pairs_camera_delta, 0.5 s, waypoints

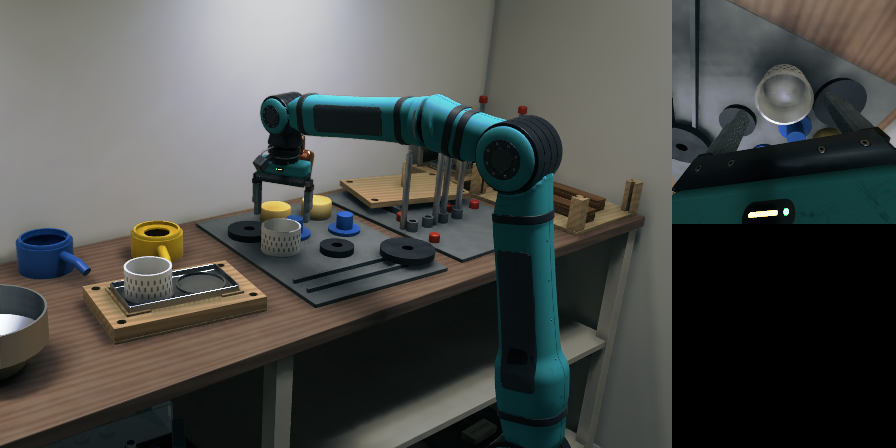R -119 -25 1845, -5 93 36, -95 -16 27, 105. Base. Camera 749, 6 -93 -36

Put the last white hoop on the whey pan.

position x=-3 y=+43 z=+16 rotation rx=+0.1 ry=+0.0 rz=+0.0 | base forward=+0 left=+0 turn_left=+0.0
